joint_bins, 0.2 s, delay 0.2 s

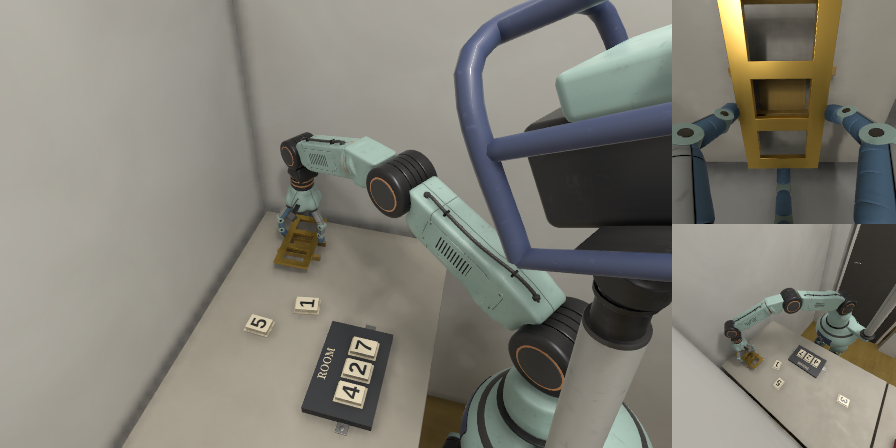R joints 17 59 46 2 67 -6, 644 -203 46, 1 -1 -100, 98 -20 2, 100, tips 0 -62 147, 50 28 147, -48 27 147. Torso joints 282. Base. Camera 26 543 920, 42 -61 -67, -83 -56 -2

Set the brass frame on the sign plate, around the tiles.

125 98 182 130 84 128 153 128 128 128 128 128 128 127 127 128 128 128 128 128
